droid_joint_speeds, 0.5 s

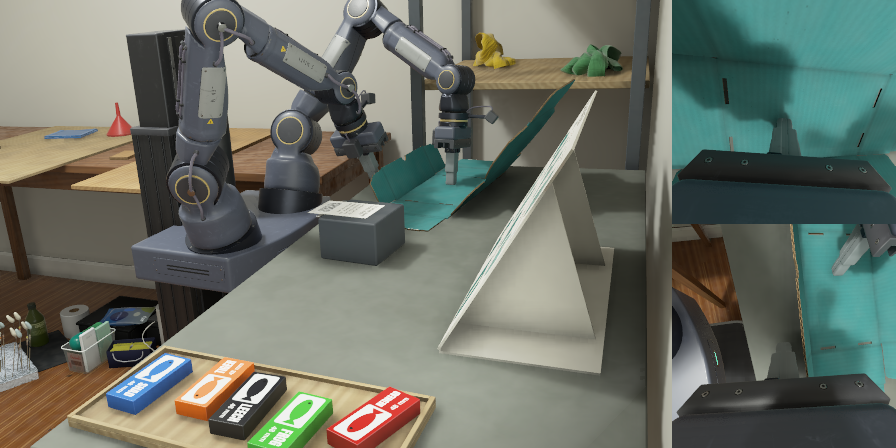R joints -21 23 27 119 -30 35 -19, 331 66 851, 18 37 -91, 98 -8 17, 0. L joints 13 26 19 99 -21 59 13, 463 198 815, 0 -17 -98, -6 -98 17, 0. Torso joints 357. Base. Camera 942 -1290 1237, -44 84 -31, 89 45 -6

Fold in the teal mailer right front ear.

[1.19, -0.14, 0.49, 0.39, 0.78, -0.40, -1.33, 1.00, 0.00, 0.00, 0.00, 0.00, 0.00, 0.00, 0.00, 1.00, 0.001, 0.000, 0.000, 0.000]
